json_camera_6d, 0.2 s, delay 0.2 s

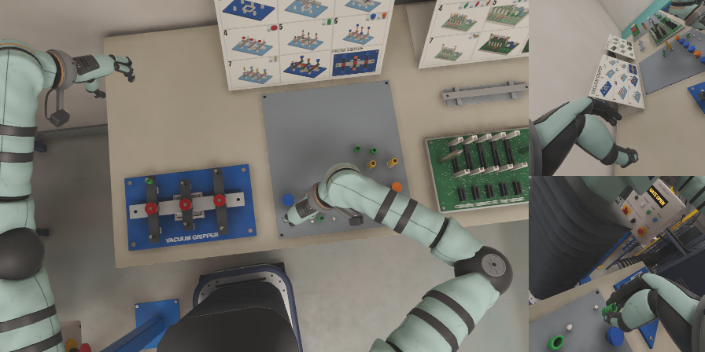R 82 99 970, 1 17 99, -91 42 -6, 5, tips 12 29 104, 20 47 106, 5 46 105. L -295 -180 789, 0 17 99, -79 61 -10, 50, tips 13 -8 105, 20 -71 106, 5 -71 106. Base. Camera 1042, 0 -17 -99
{"right": {"position": [0.082, 0.099, 0.970], "rotation": [0.424, 0.892, -0.154, -0.905, 0.420, -0.060], "gripper": 0.005, "thumb": [0.012, 0.029, 0.104], "index": [0.020, 0.047, 0.106], "middle": [0.005, 0.046, 0.105]}, "left": {"position": [-0.295, -0.180, 0.789], "rotation": [0.618, 0.775, -0.132, -0.786, 0.609, -0.100], "gripper": 0.050, "thumb": [0.013, -0.008, 0.105], "index": [0.020, -0.071, 0.106], "middle": [0.005, -0.071, 0.106]}, "base": [0.000, 0.000, 0.000]}

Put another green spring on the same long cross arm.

{"right": {"position": [-0.003, 0.105, 0.935], "rotation": [0.526, 0.837, -0.149, -0.850, 0.519, -0.087], "gripper": 0.000, "thumb": [0.014, 0.039, 0.101], "index": [0.018, 0.039, 0.103], "middle": [0.005, 0.042, 0.103]}, "left": {"position": [-0.296, -0.181, 0.789], "rotation": [0.618, 0.775, -0.132, -0.786, 0.610, -0.100], "gripper": 0.050, "thumb": [0.013, -0.008, 0.105], "index": [0.020, -0.071, 0.105], "middle": [0.005, -0.071, 0.106]}, "base": [0.000, 0.000, 0.000]}
